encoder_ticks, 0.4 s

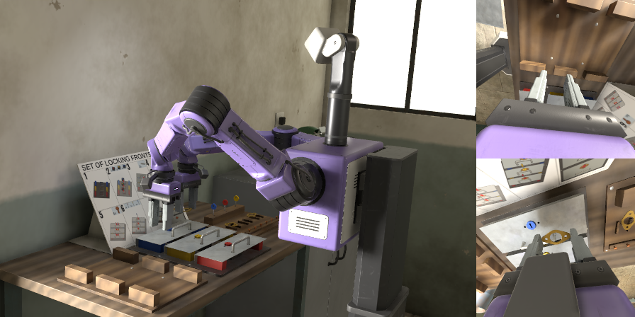R joints 94 23 82 71 -53 -102 87, 595 -105 105, 0 0 -100, -14 -99 0, 56. L joints 150 41 26 116 -36 -72 -30, 450 240 158, 0 0 -100, 100 -5 0, 36. Torso joints 740. Base. Camera -502 1572 667, 47 -86 -19, -87 -48 6
3114,2306,2979,2852,1450,884,3041,56,3750,2510,2347,3372,1640,1224,1704,36,740,0,0,2048

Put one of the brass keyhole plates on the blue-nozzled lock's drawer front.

3052,2153,2985,2673,1406,924,2933,47,3751,2511,2351,3373,1642,1220,1707,36,739,0,0,2048
